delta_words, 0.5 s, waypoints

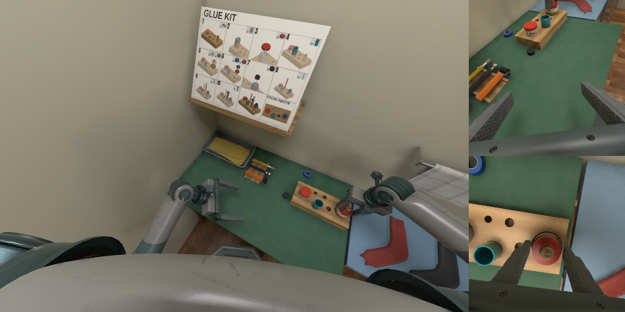R 501 718 222, 5 99 9, 88 0 -48, 61. L 15 680 239, 76 65 7, 10 0 -100, 127. Base. Head 6 54. Camera 799, 0 81 58, 100 0 0

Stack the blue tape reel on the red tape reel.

R right 4 up 20 away 43 tipaway 0 L right 0 B500500500
